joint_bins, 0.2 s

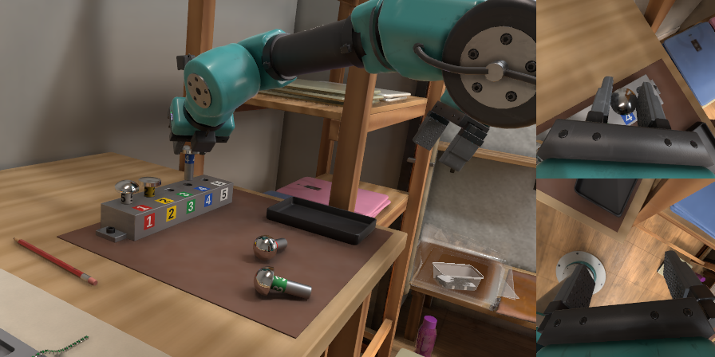R joints -7 17 130 -48 19 -169, 547 -237 153, 37 13 -92, 58 -81 11, 94. L joints -19 72 38 4 30 149, 931 -59 117, 60 -49 -63, -63 -77 -1, 34. Camera 457 582 281, 43 -87 -26, -88 -47 11

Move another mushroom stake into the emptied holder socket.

128 128 128 128 128 128 255 128 129 127 129 128 127 87
